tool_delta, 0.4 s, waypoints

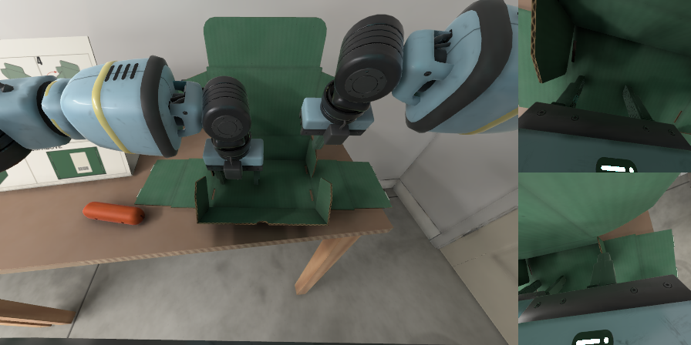R 132 276 334, 0 92 38, 100 1 -1, 0. L -47 354 294, 0 98 18, 100 0 -2, 70. Base. Camera 371, 0 75 66, 100 0 0

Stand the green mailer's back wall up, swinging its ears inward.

R492500512499499500501 L498500516500499499501 B500500500
